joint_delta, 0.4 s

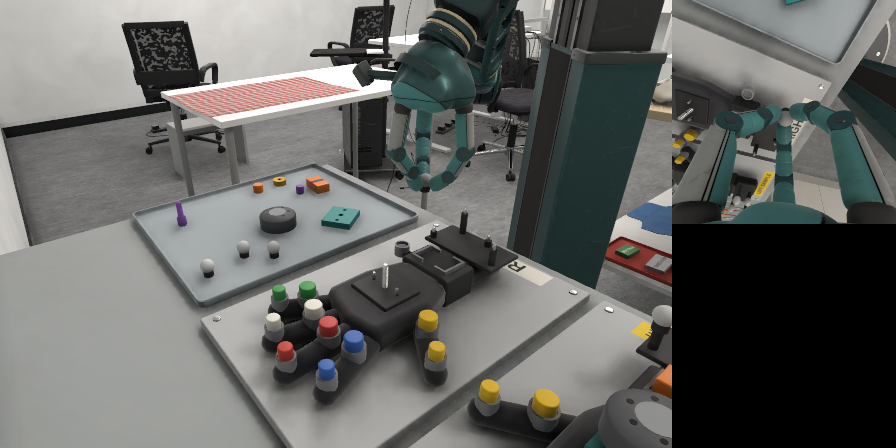R joints -84 3 130 -31 -102 -145, 168 305 113, 1 0 -100, -83 -56 -1, 12, tips 0 -12 152, 14 8 152, -12 7 152. Torso joints 717. Base. Camera 211 845 332, 12 -88 -47, -99 -12 -3

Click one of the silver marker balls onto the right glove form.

R379566420485495535488t500509496i488492493m510495495 B500500500
